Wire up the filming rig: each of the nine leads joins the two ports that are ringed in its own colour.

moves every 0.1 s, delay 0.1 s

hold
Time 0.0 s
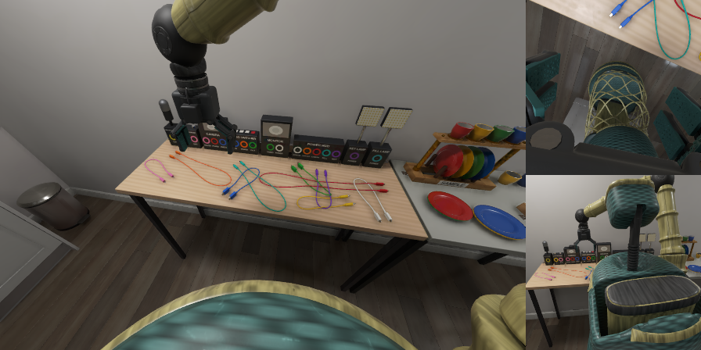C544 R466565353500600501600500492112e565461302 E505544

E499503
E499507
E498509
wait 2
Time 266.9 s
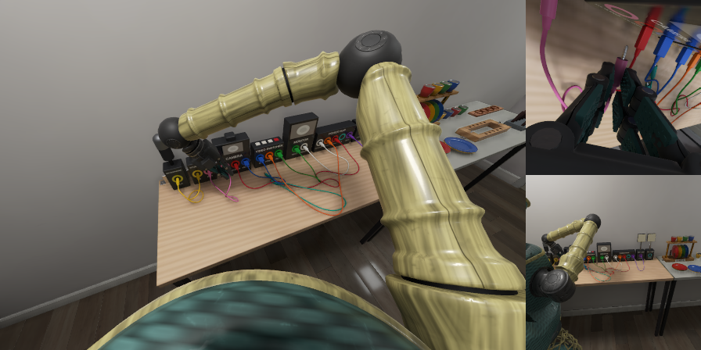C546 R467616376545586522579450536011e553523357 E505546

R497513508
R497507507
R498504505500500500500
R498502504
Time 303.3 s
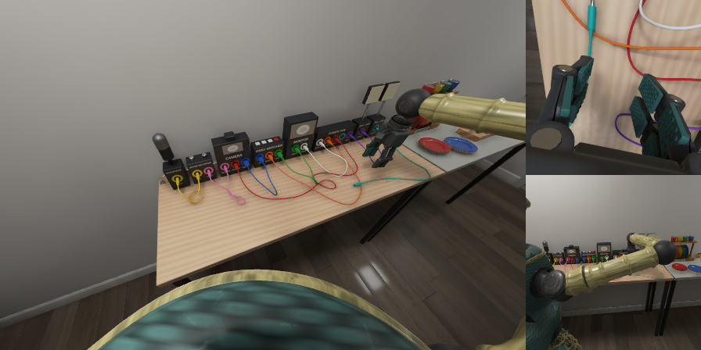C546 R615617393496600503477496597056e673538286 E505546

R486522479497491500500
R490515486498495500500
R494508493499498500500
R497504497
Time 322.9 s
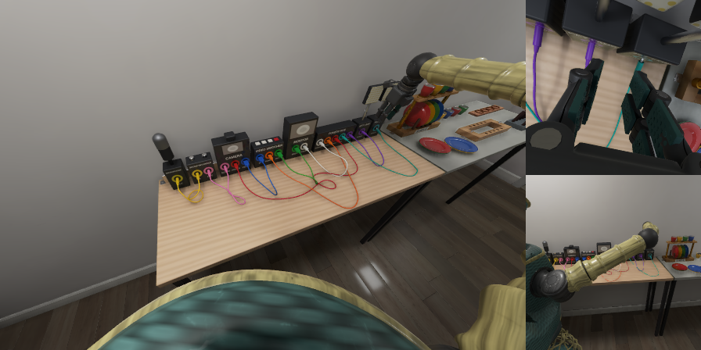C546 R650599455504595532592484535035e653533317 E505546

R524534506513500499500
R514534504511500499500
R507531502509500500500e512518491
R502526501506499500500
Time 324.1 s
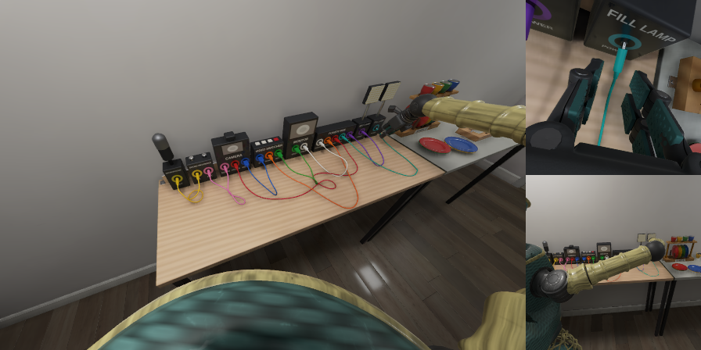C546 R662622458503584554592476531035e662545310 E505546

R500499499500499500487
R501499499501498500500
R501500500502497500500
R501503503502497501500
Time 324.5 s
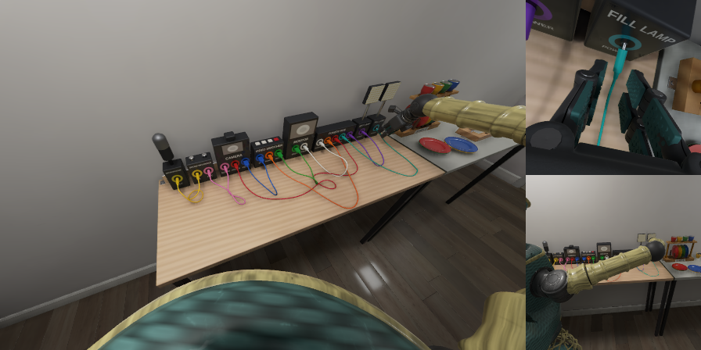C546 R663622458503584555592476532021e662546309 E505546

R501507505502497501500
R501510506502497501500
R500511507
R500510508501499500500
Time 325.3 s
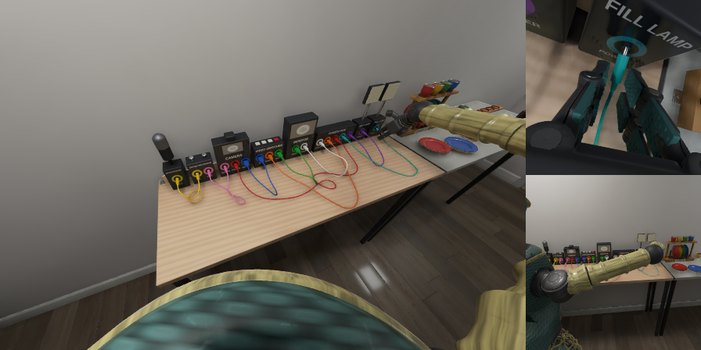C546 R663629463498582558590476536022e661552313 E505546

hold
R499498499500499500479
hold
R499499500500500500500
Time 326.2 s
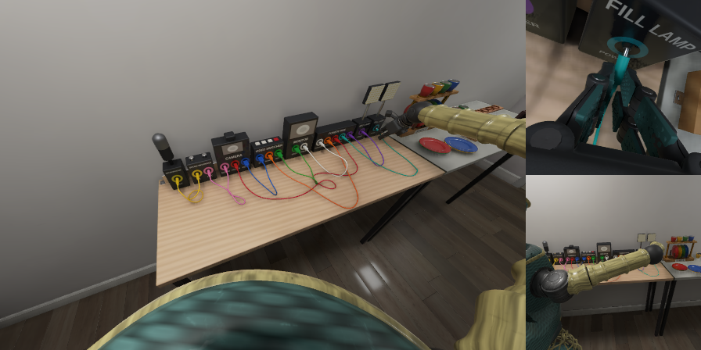C546 R663629463498582558590477537010e661552314 E505546

R499497500495501497500
R499497499493501496500
R498496499491502496500e488494514
R498495499489503495500e484493518
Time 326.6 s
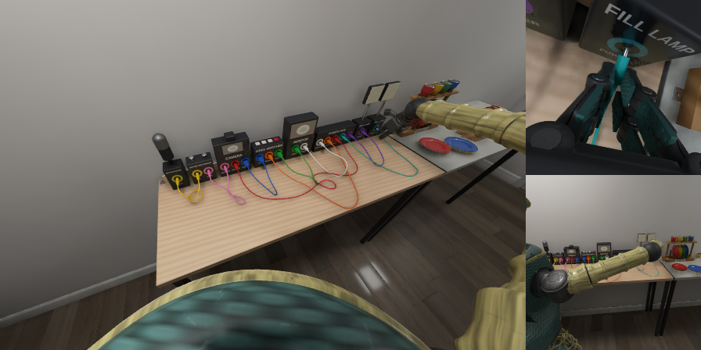C546 R663628463502586551590476537010e658550316 E505546

R498494500487504493500e478491523
R498493500486504493500
R497494500486504493500
R497494500487503493500
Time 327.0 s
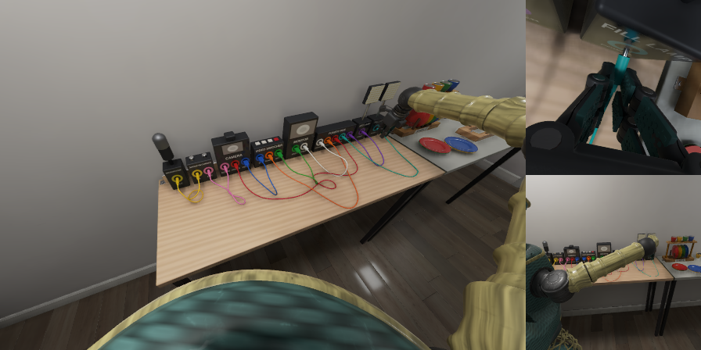C546 R663626462513594532589475537010e650547325 E505546

R498495500490502494500
R498496501492502496500
R497497501495501498500
R497498502497501498500
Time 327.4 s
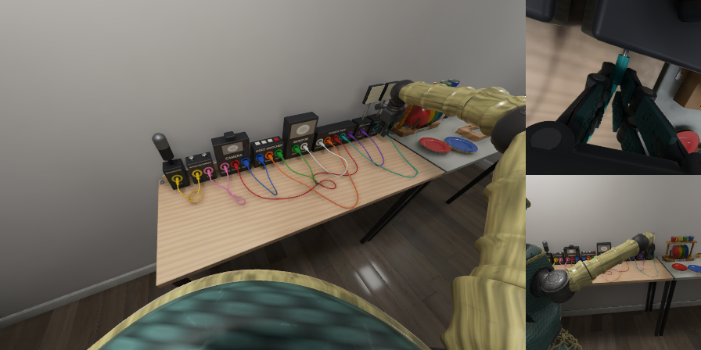C546 R662624463521596518589474538010e640545334 E505546

R498499501
hold
hold
R498500501
hold
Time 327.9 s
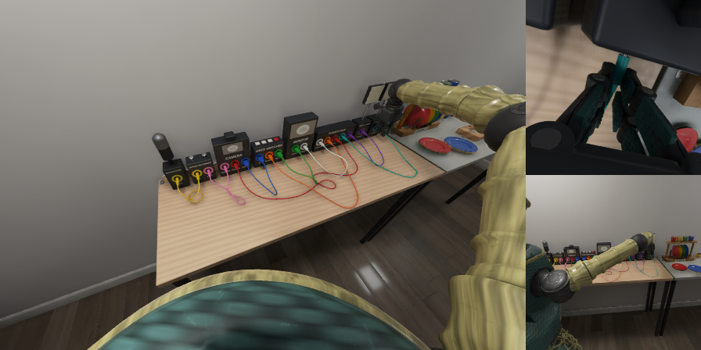C546 R662623463522596516589473537010e638545336 E505546

R498500501
hold
hold
R499500501
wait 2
R498500502
R498500503
R498500504
hold
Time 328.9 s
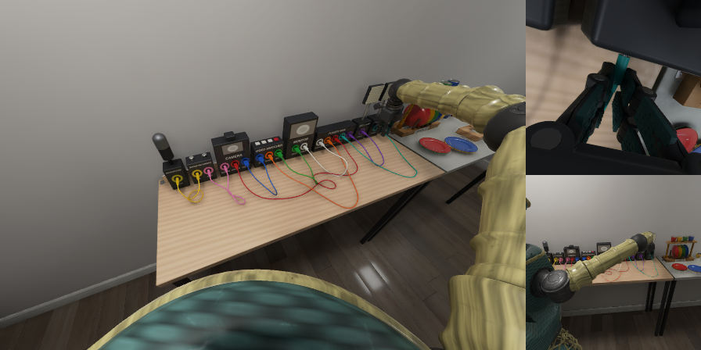C545 R662623463522596516589473537010e637545336 E505546

R498500504
R497500504
R496500504
hold
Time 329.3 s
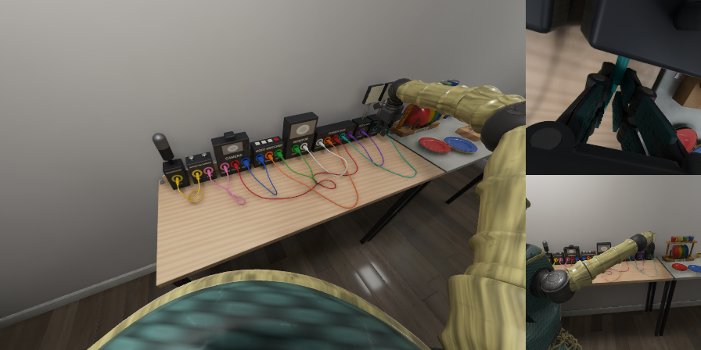C545 R662623463522596515589473538010e637546337 E505546

R497500504501499501500
hold
hold
R496500505
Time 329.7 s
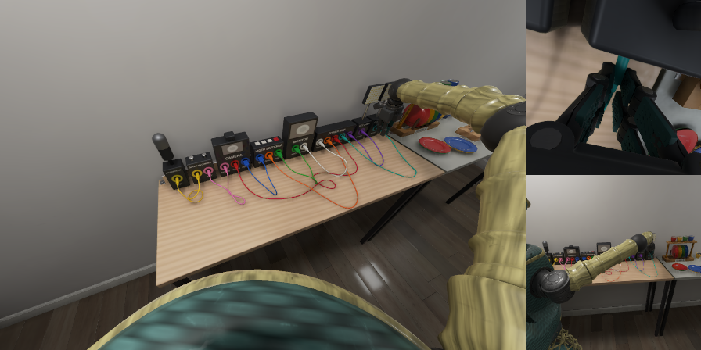C545 R662623463521596516589474538010e637546337 E505546

hold
R495500506
R495500508
R495500509
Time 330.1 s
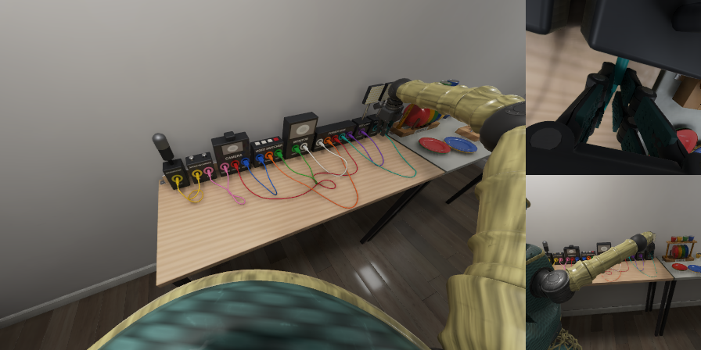C545 R662623464522596516589474538010e637546337 E505546

R494500509
R495500508
R495500507
hold
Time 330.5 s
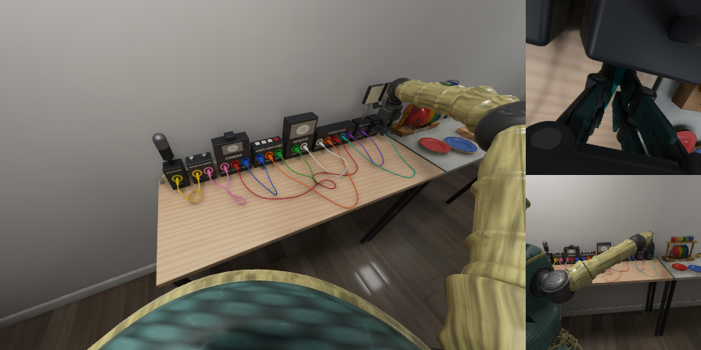C545 R662623465522596515589474538010e635547339 E505546

R496500506
R496500505
R496500504
R497500503
R497500503
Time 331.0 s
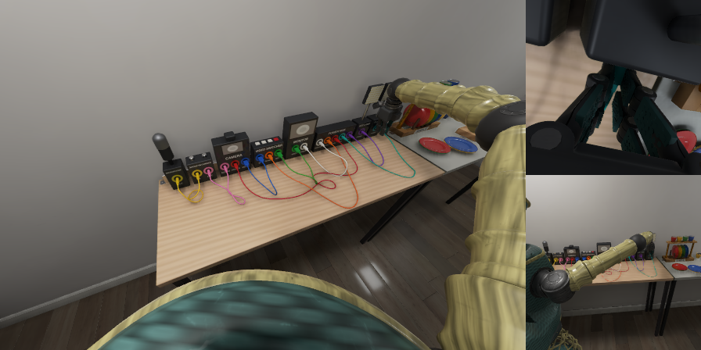C545 R662623465522596516589474538010e635547338 E505546

R498500502
hold
hold
R497500502500500500515
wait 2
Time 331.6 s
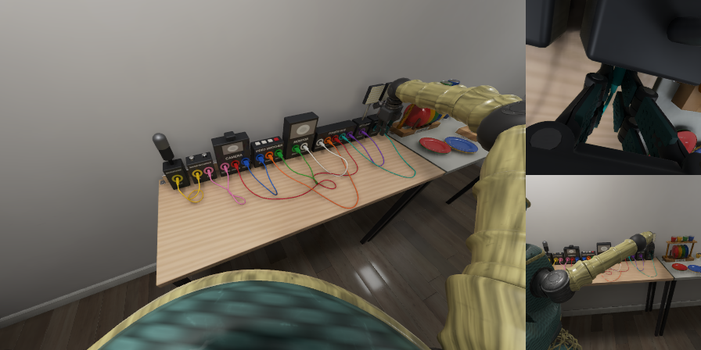C546 R661623465522596516589474537020e636546338 E505546

hold
hold
hold
R499497499
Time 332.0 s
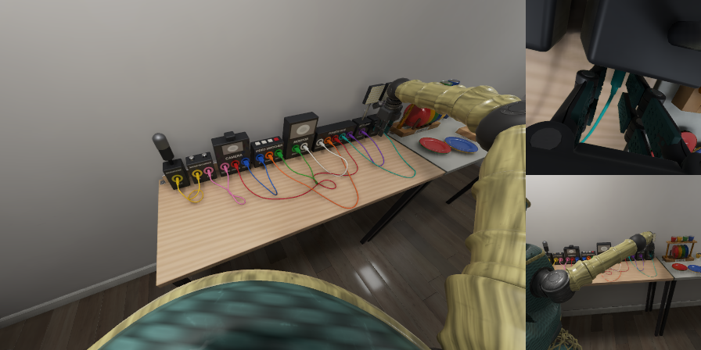C546 R661624465522596516589474538025e636546338 E505546

R499494498
R499490497
R498485496
R498478493500500500510e508489490
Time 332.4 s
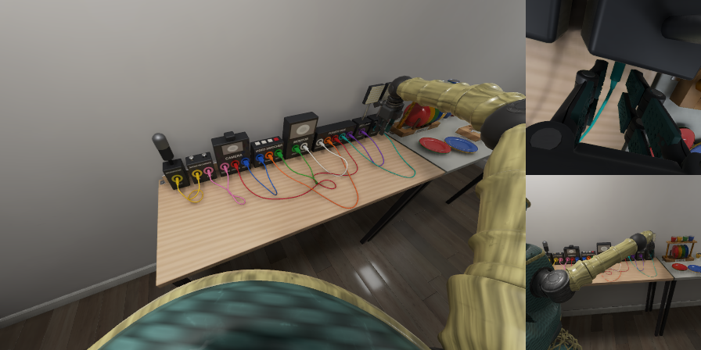C546 R661621464522596516589474537025e636545337 E505546

R499470489
R501464483499500502520
R502459477498500503500
R504458470497500504511
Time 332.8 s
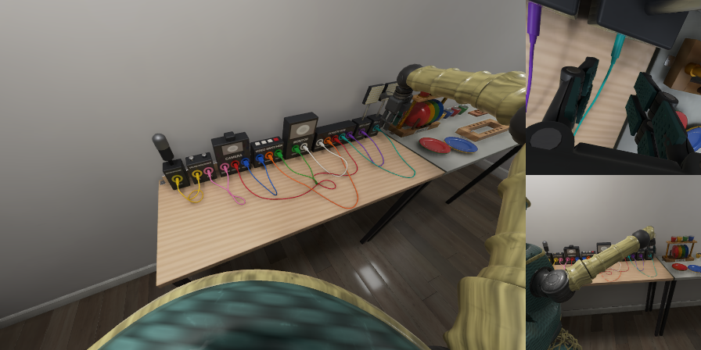C546 R661608458520597515589476538046e640538331 E505546

R505459462496501505500e522479468
R507465454495501506500e527484461
R509473447494501506500e529487458
R510481446494501507500e529492457
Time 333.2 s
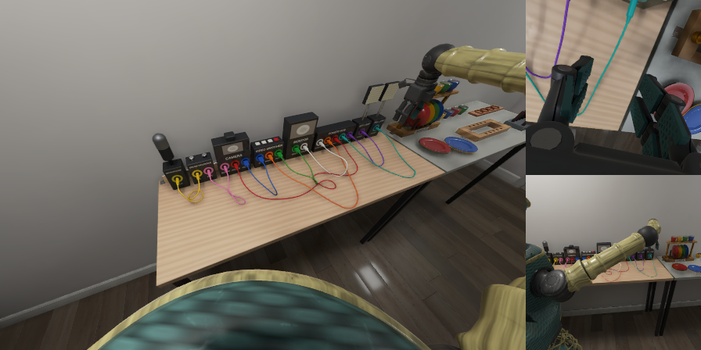C546 R664591440513599510591484538057e650528317 E505546

R509488449495501507500e527497460
R507494455495501506500e523501465
R505498463495501505500e518504472
R504499472496501504500
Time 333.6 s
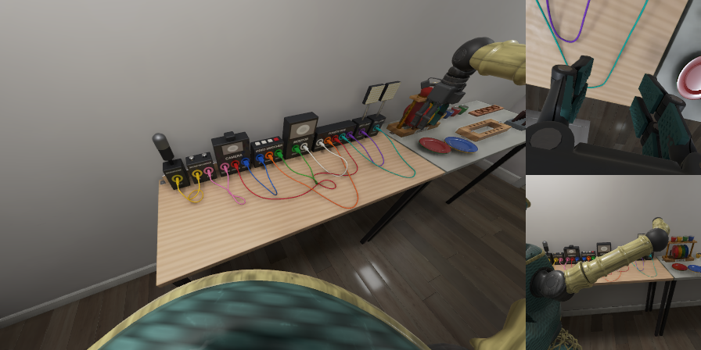C546 R668587420505600504593494537057e662526299 E505546

R502500480497500503500
R501500488498500502500
R500499494
R500499497
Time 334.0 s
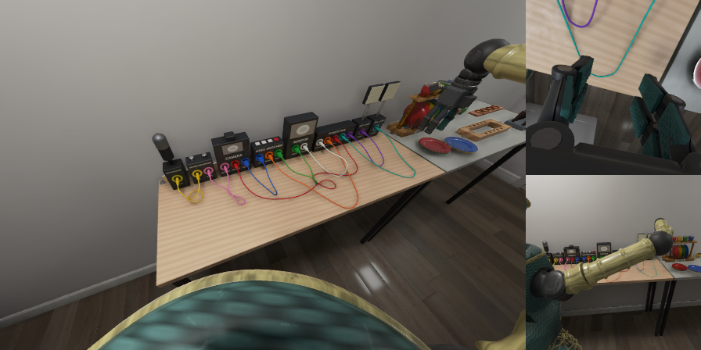C546 R669587412501600500593499537057e667527292 E505546

hold
hold
hold
hold
hold
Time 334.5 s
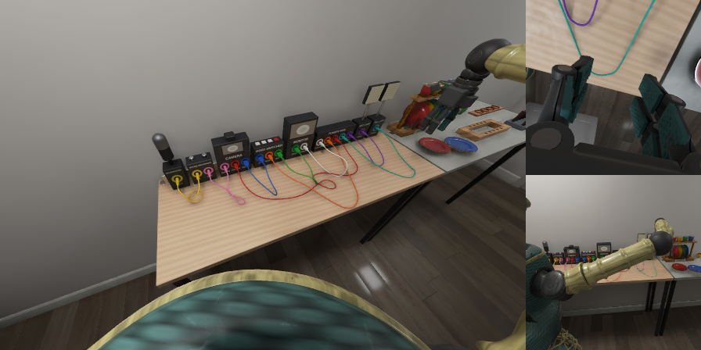C546 R669587412501600500593499537057e667527291 E505546

R497499500
R495499500
R491499500
R486499499500500500493
R477499499
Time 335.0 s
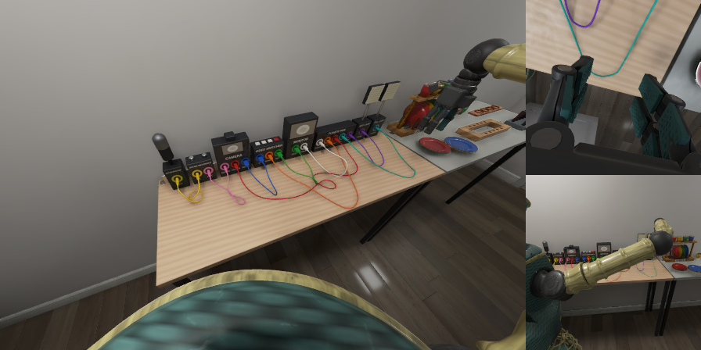C546 R668587412501600500593499537057e667527291 E505546

R468499499500500500491e498497501
R456499499e497496502
R448499499500500500493e494491504
R440499498e492489507
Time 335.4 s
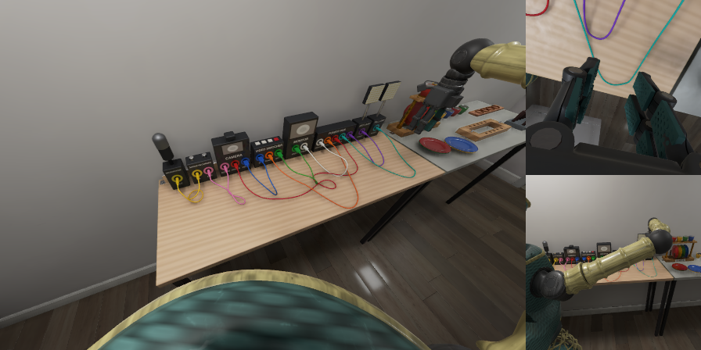C546 R654587411501600500593499537043e666525291 E505546

R435499498e490489510
R433499498e487488513
R432499499e485488515
R432499498e483487516
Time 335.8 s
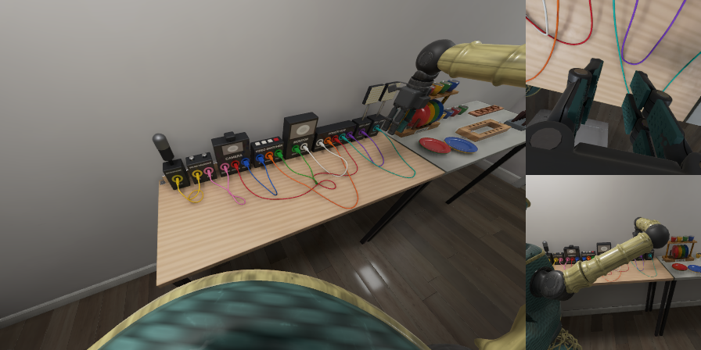C546 R627587410501600500593499537036e661520296 E505546

R431499498501499501500e481486518
R430499498e479486519
R430499498501500502500e476486521
R432500499e474486522
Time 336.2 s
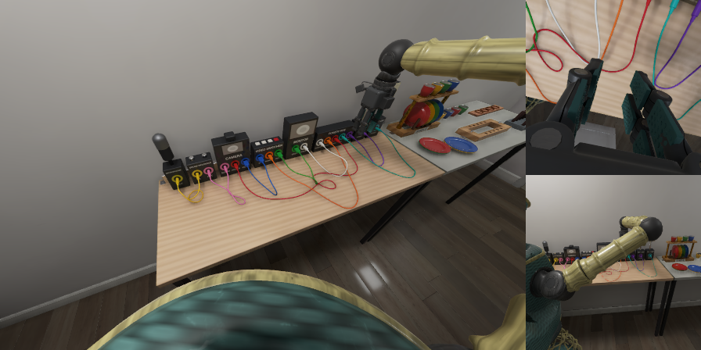C546 R597587410501600501593498537036e652514304 E505546

R432500499501500501500e471486524
R431502498e468487526
R431504498e466489527
R433510499e464492528
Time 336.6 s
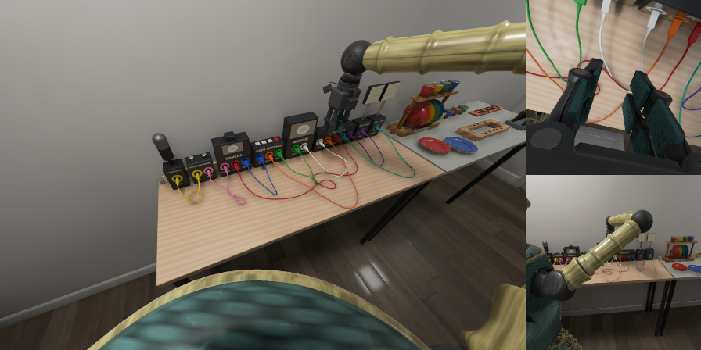C546 R567588409500600502593499537036e639507314 E505546

R436516499e463495528
R442524499e465500528
R449531499e469505527
R460535500e474509524
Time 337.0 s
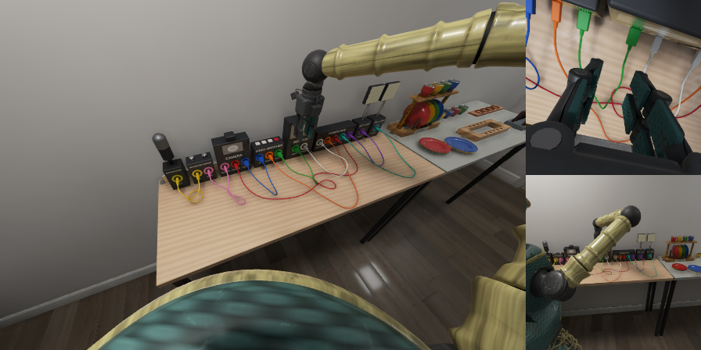C546 R540595408500600502593499537036e623505327 E505546

R470537500e479512521
R480534500
R487530500
R493522500
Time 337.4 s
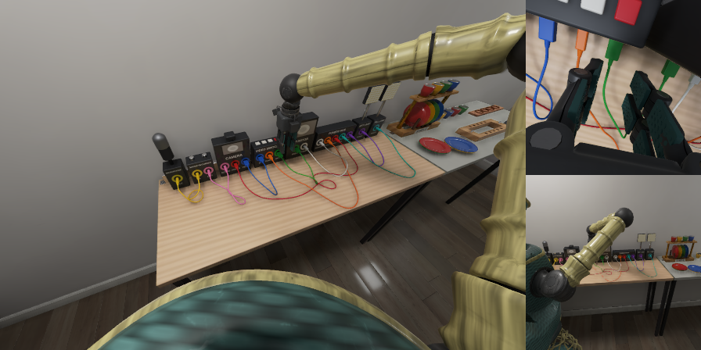C546 R526610408500600502593499537036e613509336 E505546

R497514500
R500508500
hold
R500501500
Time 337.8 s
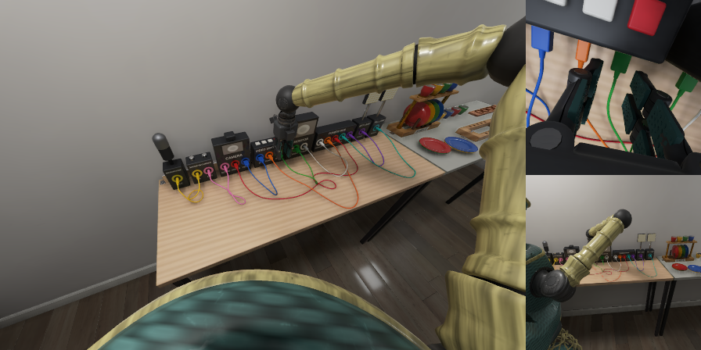C546 R524617408500600503593499537036e611511339 E505546

hold
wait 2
R500500501500500500494
R499500502e502504502
R499502502
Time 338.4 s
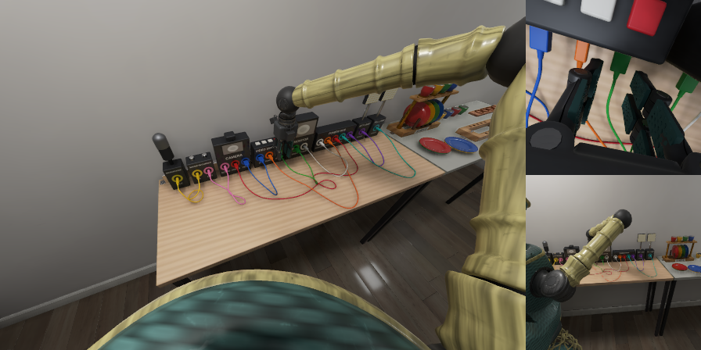C546 R524617408500600503593499537036e611511339 E505546

R499504502
R498506503
R498508503
R499509502
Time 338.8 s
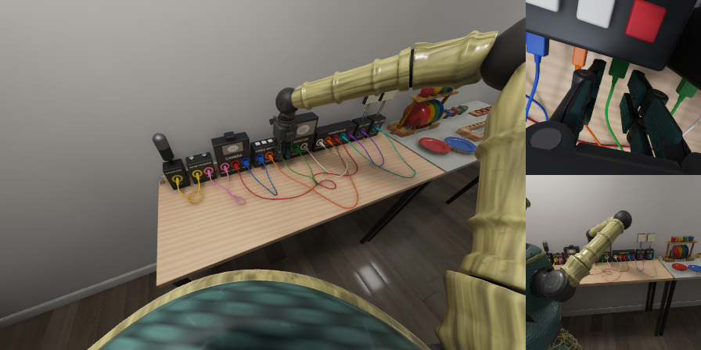C546 R523619409500600503593499537030e610513340 E505546

R500508501
R500506500
R500505500
hold
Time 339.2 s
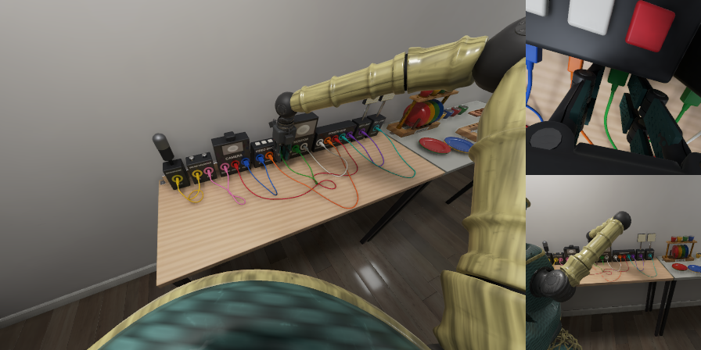C546 R523623410500600503593499537030e609514341 E505546

hold
R500500500500500500470
hold
hold
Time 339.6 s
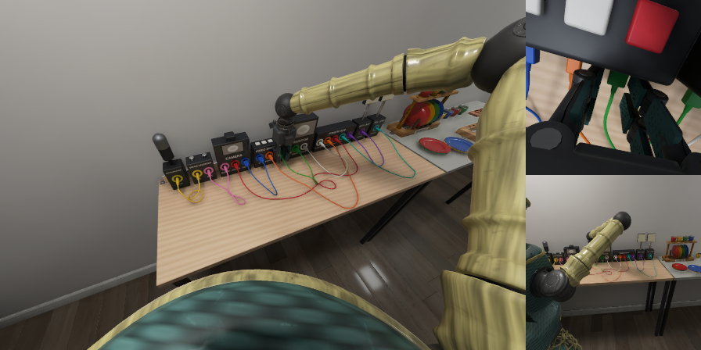C546 R523624410500600503593499537027e609515341 E505546

hold
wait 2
R499499500
R499499500499499500500
hold
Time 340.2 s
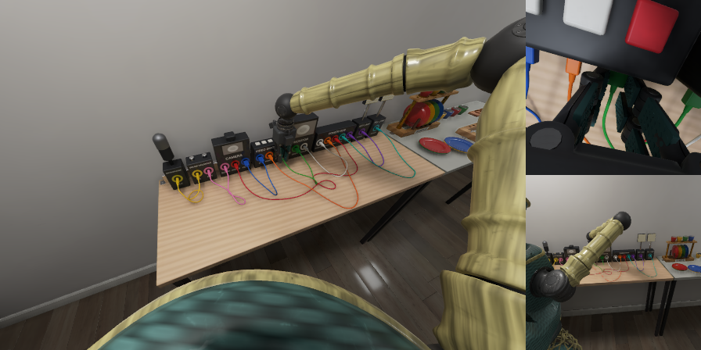C546 R523624410500600502593499537019e609515341 E505546

R499499500499500499500
R499499500499500499500
R499499500499499499500
R499499500
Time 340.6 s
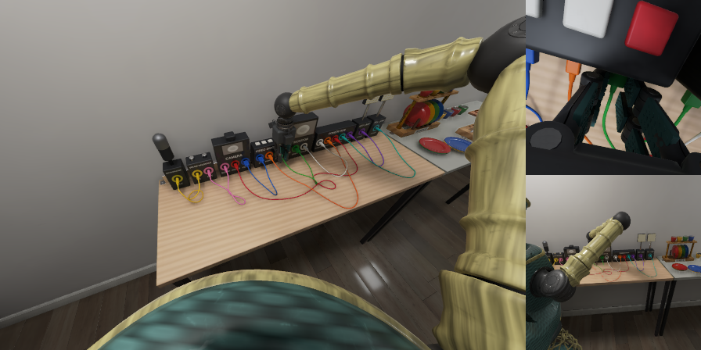C546 R523624410501600500593499537019e608515342 E505546

R499499500
hold
R499499501500500500500
R498499502
R498499503
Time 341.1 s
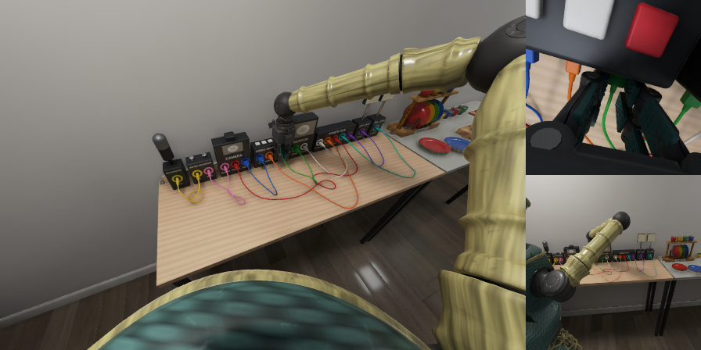C546 R523623410502600499593499538019e608515342 E505546

R498499504
R497499505
R496499506
R496499507
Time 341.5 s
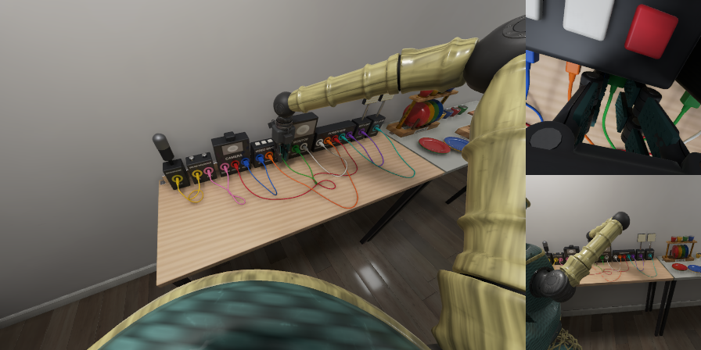C545 R523623410502600499592499538019e607515343 E505546

hold
R496499507
hold
R496499506e501503501
R497499504
R497499503
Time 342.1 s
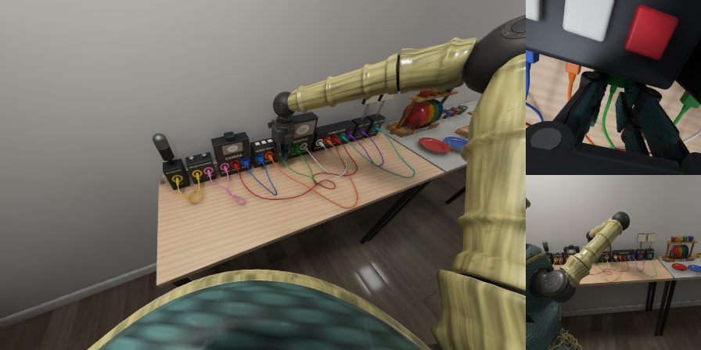C545 R523623410502600498593499538019e607516343 E505546

R497499502
R498499502
hold
R498499501
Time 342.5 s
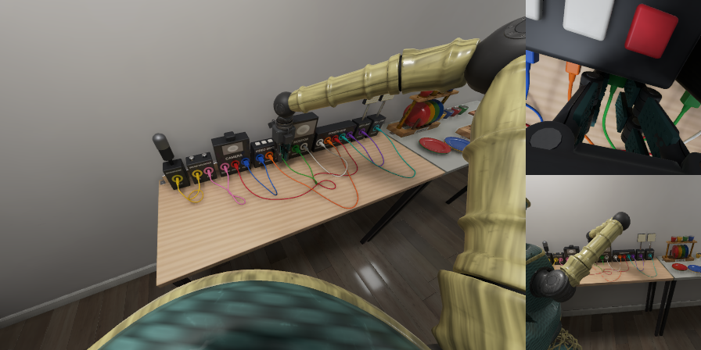C546 R523623410502600499593499538019e608515343 E505546

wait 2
R498499501500499500515
hold
R499499501
hold
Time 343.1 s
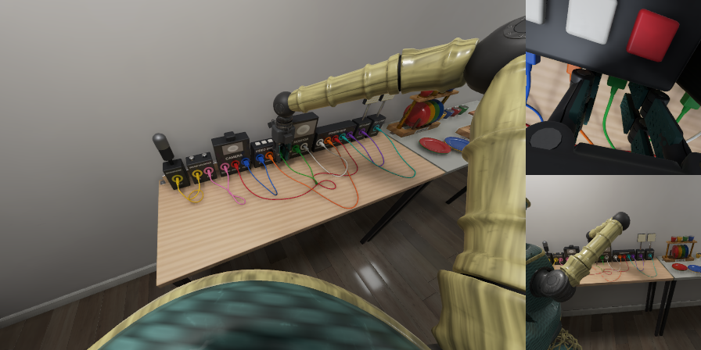C546 R523623410502600499592499538034e608515343 E505546

hold
R500499500
R500497499
R500495498
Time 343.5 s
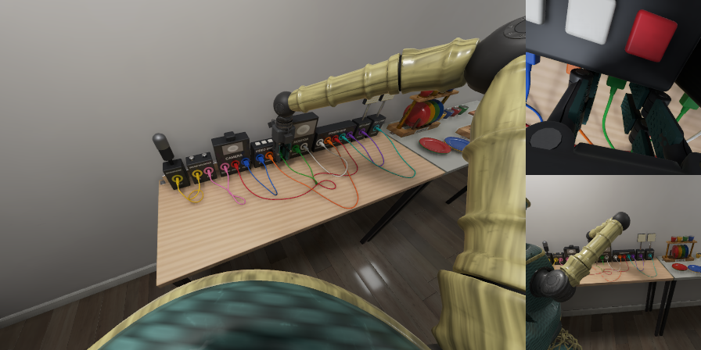C546 R523623410502600499592499538034e608515343 E505546

R501491498
R501486497
R501479495500500500508e507491491
R503470492e510488487
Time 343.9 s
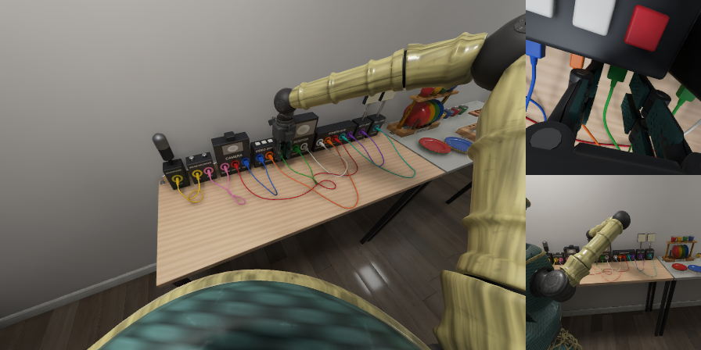C546 R523619409502600499592499538034e608513341 E505546

R506462486500500500509e513482482
R507454480e516477476
R511448472500501500507e520474470
R514444464e525473463
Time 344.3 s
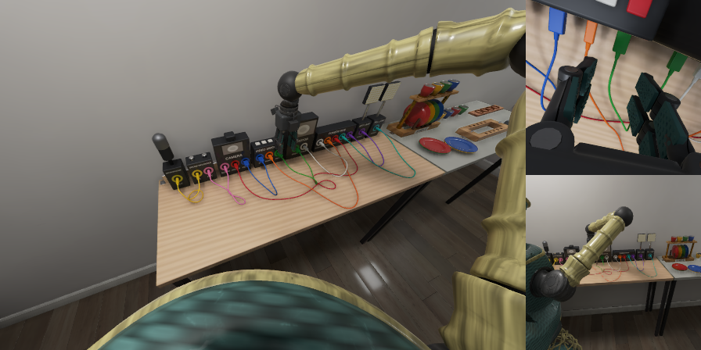C546 R526603403502600500592499538049e614505333 E505546

R517444458e527475459
R520446453499500500500e530477454
R520452452e530482455
R519459453e529487457
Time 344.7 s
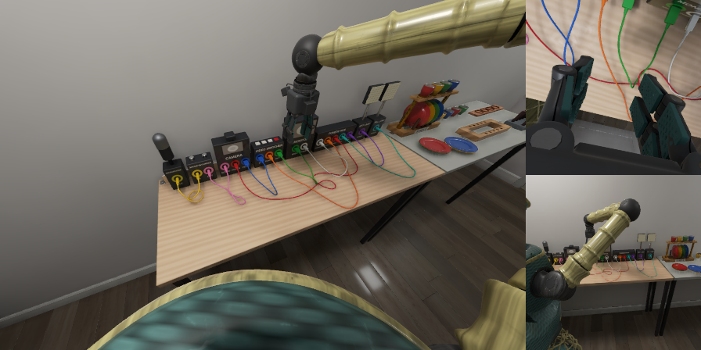C546 R533579386501600501593499537056e626494315 E505546

R517469459499501500500e525492464
R514479467
R510487475499500500500
R506494482
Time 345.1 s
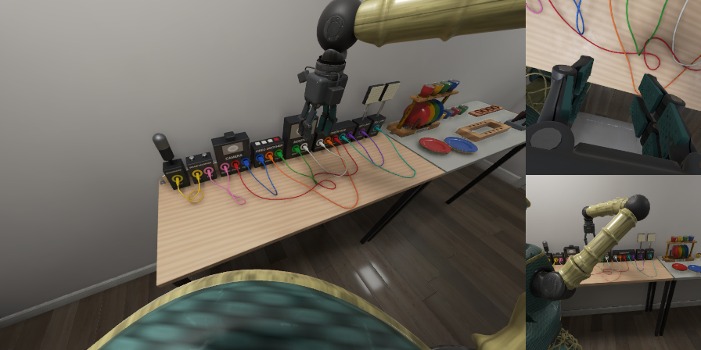C546 R541565368500600501593499537056e637490299 E505546

R504498489
R502499495
hold
hold
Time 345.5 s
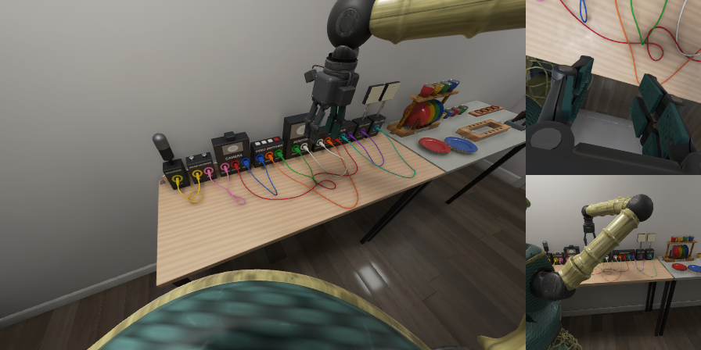C546 R543563363500600500593500537056e640490294 E505546

hold
hold
hold
hold
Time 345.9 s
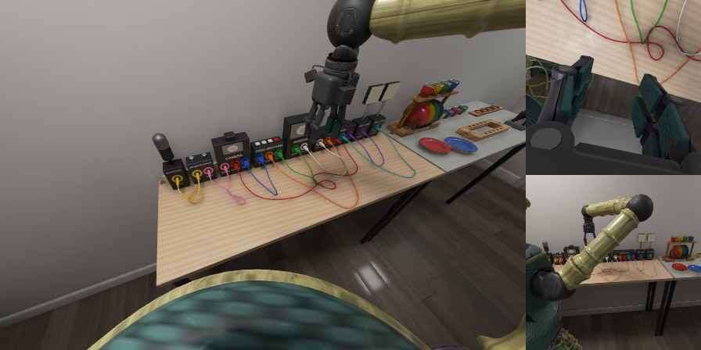C546 R543563362500600500593500537056e640490294 E505546

hold
hold
hold
hold
